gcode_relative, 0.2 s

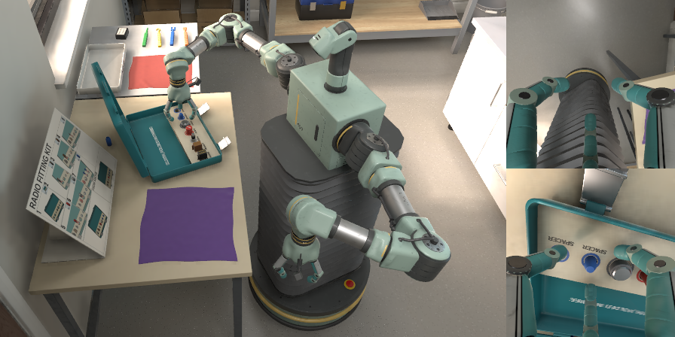R 371 -489 43, 1 -2 -100, 28 96 -1, 70, tips 0 -43 146, 37 22 147, -37 22 146. L 353 385 174, 0 0 -100, 100 -10 0, 64, tips 0 40 147, 34 -20 147, -34 -20 147. Base. Camera 761 909 1259, -31 -61 -73, -90 44 2

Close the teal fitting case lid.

T1 G91 G1 X-0.3 Y0.4 Z8.2 A0.0 B0.0 C0.0 S71.3
T2 G91 G1 X0.0 Y0.0 Z0.0 A0.0 B0.0 C0.0 S64.4
